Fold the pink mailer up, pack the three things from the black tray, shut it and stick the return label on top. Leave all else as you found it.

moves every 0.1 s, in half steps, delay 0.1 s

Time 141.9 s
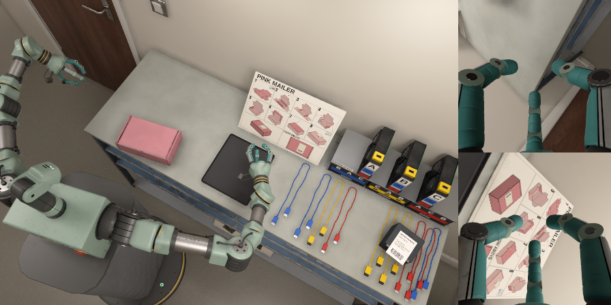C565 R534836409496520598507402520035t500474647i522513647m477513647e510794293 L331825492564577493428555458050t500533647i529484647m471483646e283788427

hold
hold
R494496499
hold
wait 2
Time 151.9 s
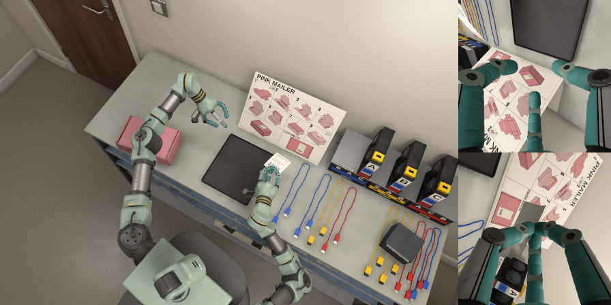C565 R542831387525528593518405524000t500492646i505503646m494504646e561845281 L495826436557576470418556487050t500533647i529484647m471483646e426788392

R415492559
R442494541
R466494522
hold
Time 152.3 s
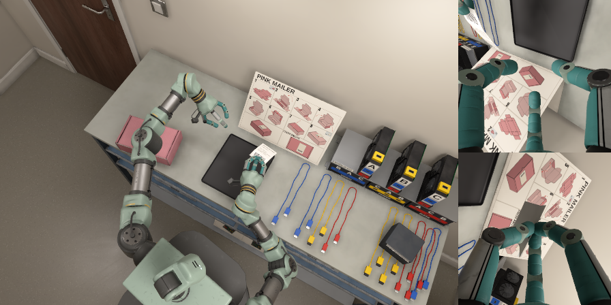C565 R530831396524528593519405524000t500492646i505503646m494504646e552844290 L495826436557576470418556487050t500533647i529484647m471483646e426788392

hold
hold
R500498497
hold
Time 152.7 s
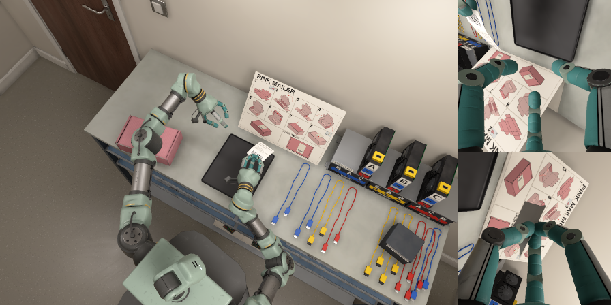C565 R529831396524528593519405524000t500492646i505503646m494504646e552844290 L495826436557577470418556487050t500533647i529484647m471483646e426788392

B497506505
B492516515
B486529527
B481541537
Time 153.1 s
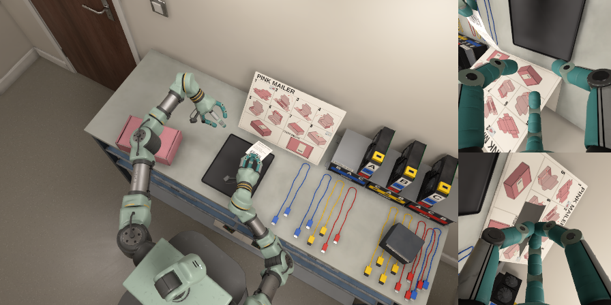C565 R523831399521528594519405524000t500492646i505503646m494504646e544844294 L488826437557577472418555485050t500533647i529484647m471483646e415788392

B476550545
B473555551
B471557554
B472557553
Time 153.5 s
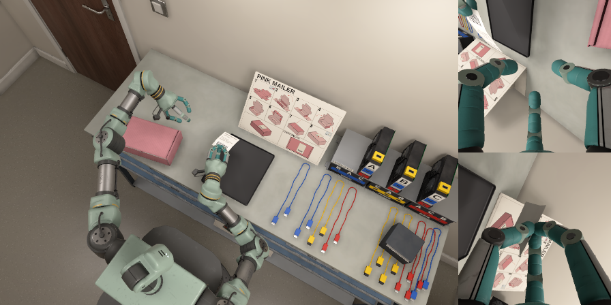C565 R480831410509528595514405527000t500492646i505503646m494504646e515844310 L440826444561576479421556474050t500533647i529484647m471483646e374788388

R507496493500500500500 B474554550
B477548544
B481539536
B486528526
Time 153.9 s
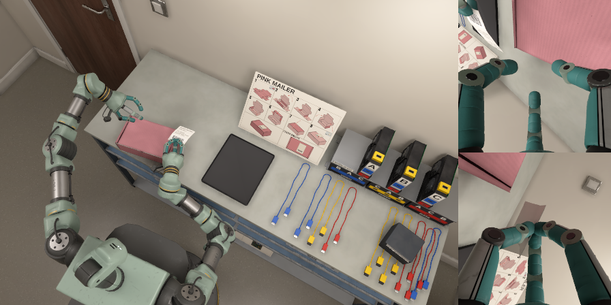C565 R437831414496528596510405529000t500492646i505503646m494504646e488844319 L393826443564576488426556464050t500533647i529484647m471483646e337788380

B493516515
hold
hold
hold
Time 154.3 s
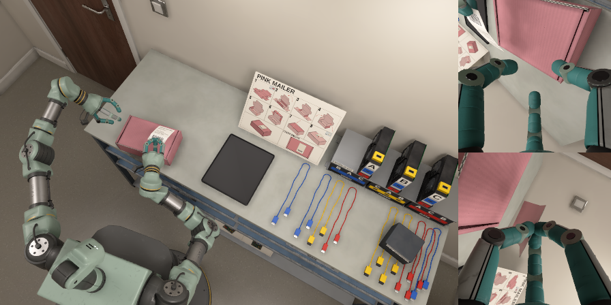C565 R425831415493528596509405529000t500492646i505503646m494504646e482844321 L380826441564576490427556461050t500533647i529484647m471483646e330788378

hold
hold
hold
hold
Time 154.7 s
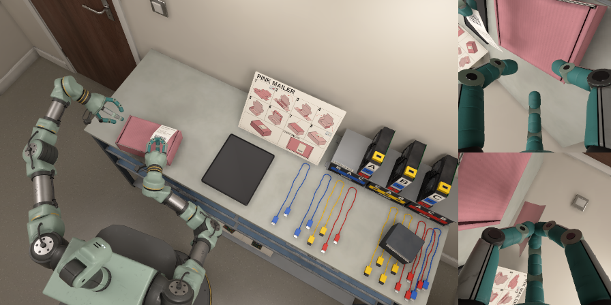C565 R425831415493528596509405529000t500492646i505503646m494504646e481844322 L381826442564577490427556462050t500533647i529484647m471483646e330788378

hold
hold
R463498520 L567484503497484507500
R424502542 L627472508493470512500
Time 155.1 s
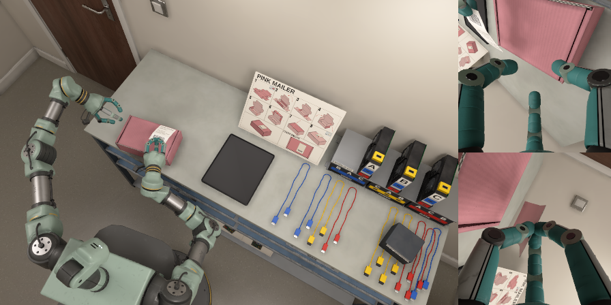C565 R426831415493528596510405529000t500492646i505503646m494504646e481844322 L381826442564577490427556461050t500533647i529484647m471483646e330788378

R412510548498500501500e419474538 L671468509493460515500
R434520538493500505500e438476530 L675472508493460515500
R466538521485500506500e462486516 L650484499495470511500
R486550507475500510500e478494507 L621492490497480507500
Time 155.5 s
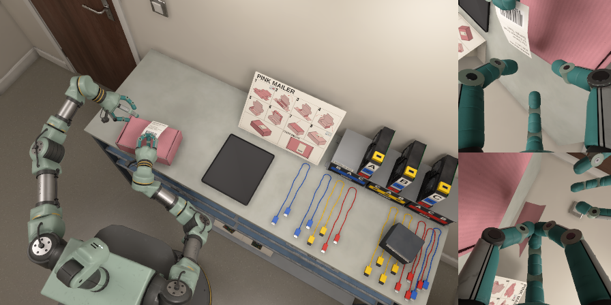C565 R414833422493530595510405531000t500492646i505503646m494504646e470841326 L404822444559581498431549446050t500533647i529484647m471483646e342787381

R495554496471500510500 L591512481
R496550491471500510500 L569530477
R494540487472500509500 L547554477
R494528485476500507500 L535566481
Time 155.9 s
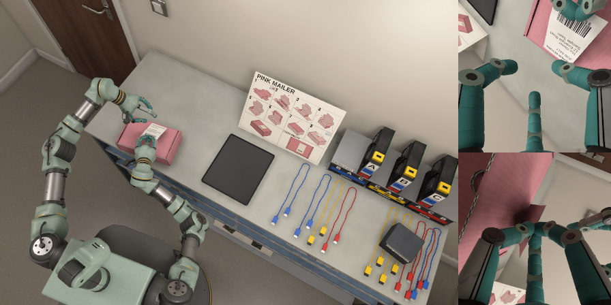C565 R413842422491543590515411544000t500492646i505503646m494504646e468841326 L418824442557582501434547441050t500533647i529484647m471483646e348790382

R498516487 L521556485
hold
L504510492500500500500
hold
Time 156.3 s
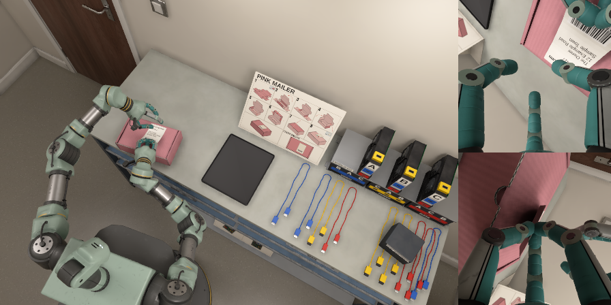C565 R412845420490550586517416551000t500492646i505503646m494504646e467842326 L422833441557582501434547441050t500533647i529484647m471483646e348795382

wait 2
R501496497
hold
L502496496
R502496496
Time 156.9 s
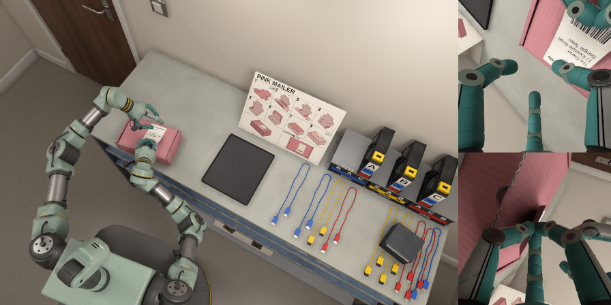C565 R412845420490550586517416551000t500492646i505503646m494504646e467842326 L421833441557582501434547441050t500533647i529484647m471483646e348795382

hold
hold
hold
R499498491501496504500
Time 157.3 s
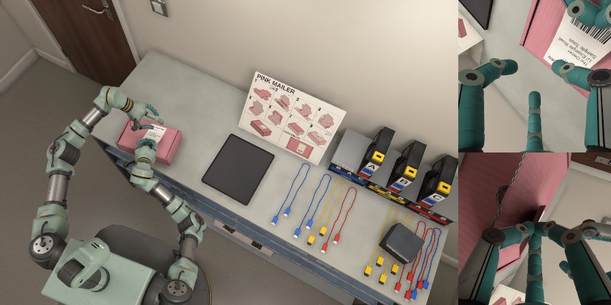C565 R412845420490550586517416551000t500492646i505503646m494504646e467842326 L422833441557582501434547441050t500533647i529484647m471483646e348795382

R497498485502492506500
R497498485502490506500
hold
hold
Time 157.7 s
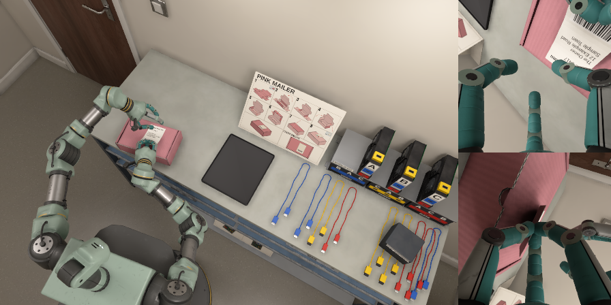C565 R412845419486550586518416552000t500492646i505503646m494504646e469843325 L422833441557582501434547441050t500533647i529484647m471483646e348795382

R499496496
hold
hold
R502494496t500508496i490494494m510494494 L501528502
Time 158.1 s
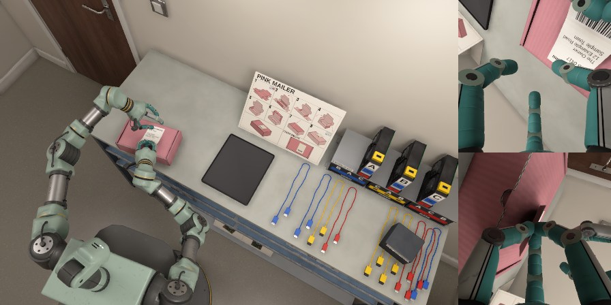C565 R411845419484549586517416552000t500492646i505503646m494504646e469843325 L422833441557582501434547441050t500533647i529484647m471483646e348795382

R502492496t500499500i499500500m501500500 L500556507
R502492496t500498500i501501500m499501500 L500576507
Rt500497500i502501500m498501500 L501572504
R501494497t500497499i503502499m497502499 L500560500
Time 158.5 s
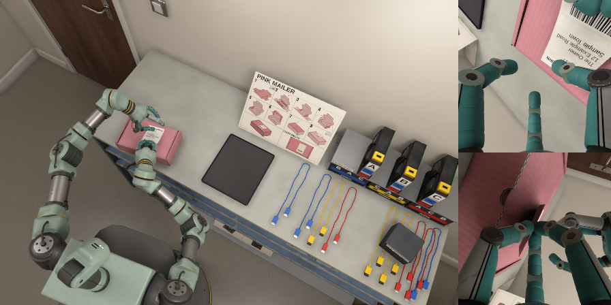C565 R412845418484549585517416552002t500490646i507504647m492505646e469843325 L421842442557582501434547441050t500533647i529484647m471483646e350799381

Rt500493500i507504500m494503500 L501546497
Rt500492500i507504500 L499530496
Rt500493500
Rm497501500 Lt500504501
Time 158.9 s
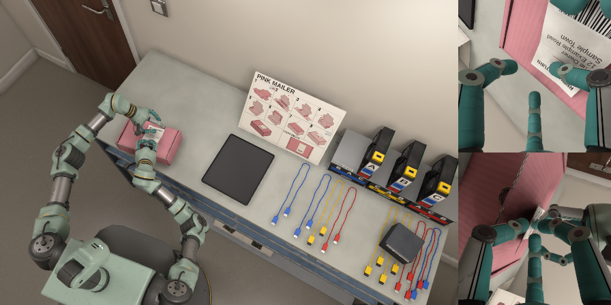C565 R412844418485549586517416551017t500481647i513508646m487508646e469842325 L421847442557582501434547441047t500528645i529484647m471483646e351801381

Rt500499499m498501500 Lt500507502
L504512499t500508503
Lt500510504
R499496491t500502500 Lt500510504
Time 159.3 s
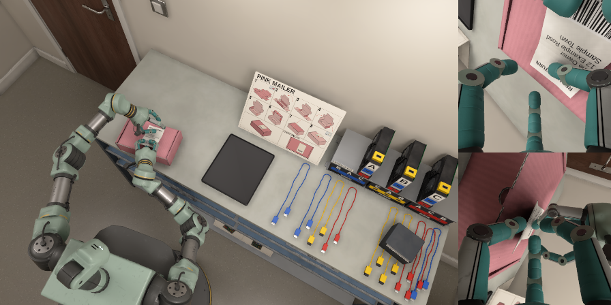C565 R412844418485549586517416551020t500479646i514508646m485508646e469842325 L421847442557582501434546441047t500528644i529484647m471483646e351801381

R501496487 Lt500511504
R500496486t500503500 Lt500512504
Lt500513504
Rt500504499 Lt500513504
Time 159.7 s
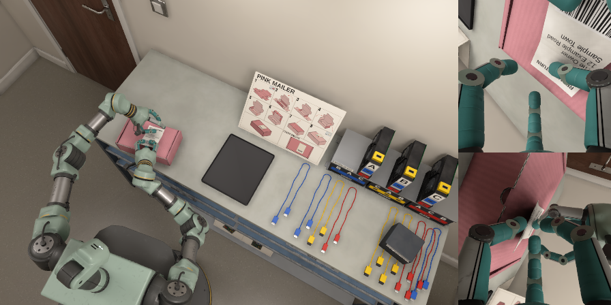C565 R412844418485549586517416551019t500480647i514508646m485508646e469843325 L421847442557582500434546441047t500529645i529484647m471483646e351801381

Lt500514504
Rt500503498 Lt500515504
Rt500503498 Lt500515504
Lt500516504
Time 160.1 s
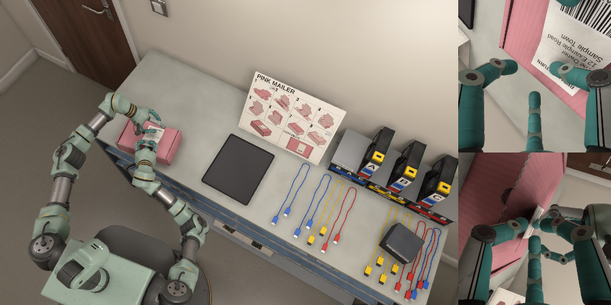C565 R412844417485549586517416551017t500483646i514508646m485508646e469843324 L421846442557582501434546441048t500530646i529484647m471483646e351801381

hold
Rt500499501 Lt500517503
hold
Lt500518503
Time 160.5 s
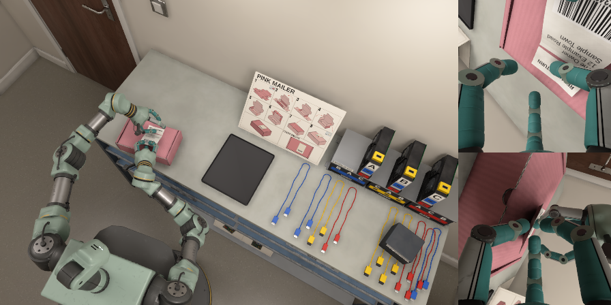C565 R411844417484549586517416552017t500483646i514508646m485508646e469843324 L421846442557582501434547441048t500531646i529484647m471483646e352801381

hold
Lt500518503
hold
hold
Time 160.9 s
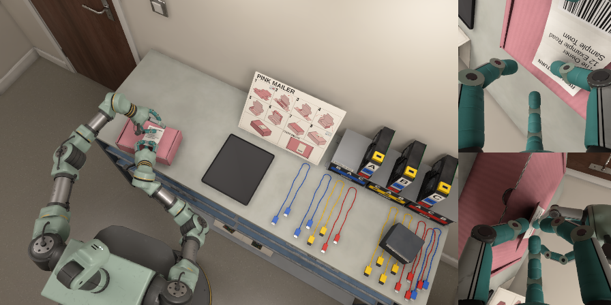C565 R411844417484549586517416552017t500483647i514508646m485508646e469843324 L422846442557582501434547441049t500531646i529484647m471483646e352801381

Lt500518504
hold
R501500502
hold
